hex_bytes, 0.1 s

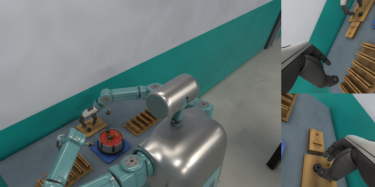R -215 1078 1037, 0 100 -1, -97 0 -24, 32, tips 15 24 125, 24 70 125, 6 70 126. L -279 939 708, -23 96 -14, 53 0 -85, 21, tips 15 -22 125, 15 -72 126, 6 -43 74. Base. Camera 1142, 5 62 79, 100 -9 0

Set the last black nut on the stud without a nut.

8018098267FE8037ECAB4800800800800800800800800800800800800800800800C90800800800800800800800800800800800800
